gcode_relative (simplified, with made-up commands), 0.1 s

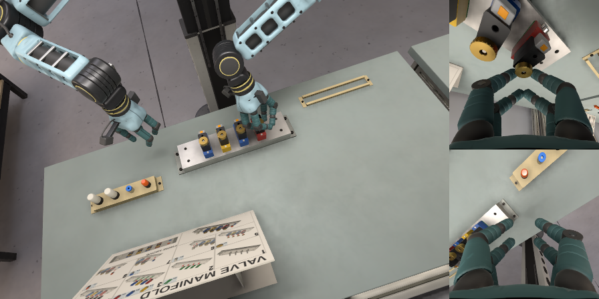R 413 -299 170, 0 0 -100, -61 -79 0, 33, tips 18 -24 131, 19 25 131, -19 25 131, -19 -24 131. L 472 28 118, 35 28 -90, -62 79 0, 18, tips 19 16 130, 19 -18 132, -19 -7 128, -19 6 127. Base. Camera 834 -110 763, -45 1 -89, 29 95 -14

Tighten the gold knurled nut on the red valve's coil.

T1 G91 G1 X-0.2 Y-0.3 Z0.0
T2 G91 G1 X0.0 Y0.0 Z0.0 A0.0 B0.0 C0.0 S2.4
